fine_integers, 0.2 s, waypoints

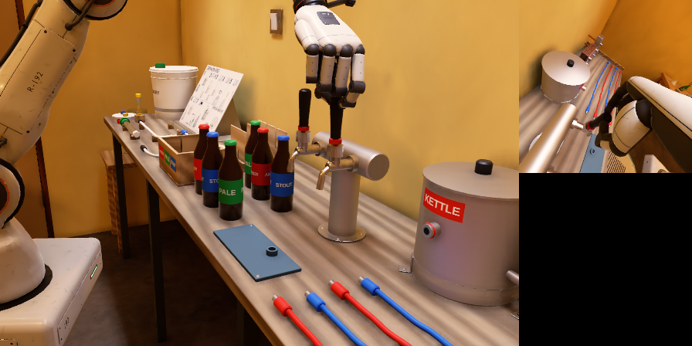R 656 175 307, 1 1 -100, 30 -95 0, 10, tips 24 44 154, 25 87 156, 9 64 89, -15 61 79, -31 59 72. Base. Camera 449 -704 467, 7 95 -31, 100 -6 1
65561,17479,30749,-31003,-4801,-210,1047,2413,4353,15418,2507,8651,15615,922,6410,8892,-1457,6126,7940,-3114,5927,7186,0,0,0

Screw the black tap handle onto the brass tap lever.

65534,17631,30517,-31444,-990,63,0,2547,5293,15089,2705,7717,15169,927,6332,8967,-1491,6172,7905,-3026,5877,7230,-14,4,0
